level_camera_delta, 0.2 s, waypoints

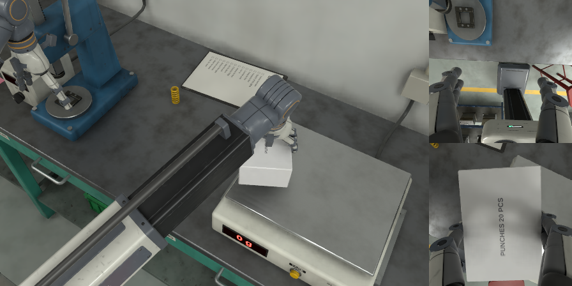R 127 745 599, 3 94 33, 100 0 -8, 114, tips 0 -63 147, 12 66 148, -12 70 147. L -412 693 708, 0 100 0, 85 0 -53, 126, tips 0 75 145, 12 -74 147, -12 -74 147. Camera 961, 1 78 63, 100 -1 0

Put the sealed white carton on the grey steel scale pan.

R598506467500515499485t500530502i500474504m500480505 L499500500500500500500
